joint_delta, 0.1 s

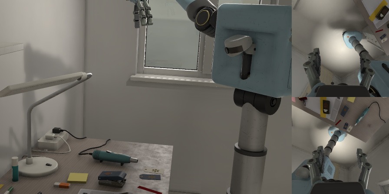R joints 19 120 122 -43 91 -135, 267 -371 633, -8 19 -98, -30 -94 -16, 89. L joints 15 146 131 -35 71 -157, 267 331 635, 0 0 -100, 0 -100 0, 104. Torso joints 617. Camera 1210 811 703, -62 -75 -23, -78 63 5

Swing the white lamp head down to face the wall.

R473483465530494558490 L499502500501499499500
